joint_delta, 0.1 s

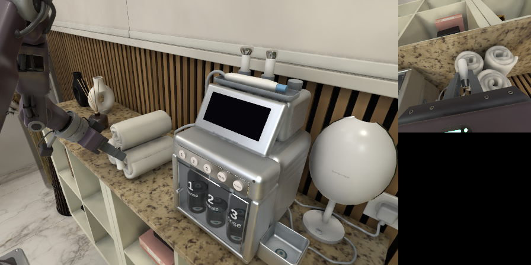R joints -19 33 34 142 -116 49 154, 464 224 116, 63 1 -77, -2 100 0, 22. Camera 202 -343 504, 65 59 -47, 68 -73 2

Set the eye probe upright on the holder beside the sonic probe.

R511377510483667431365479
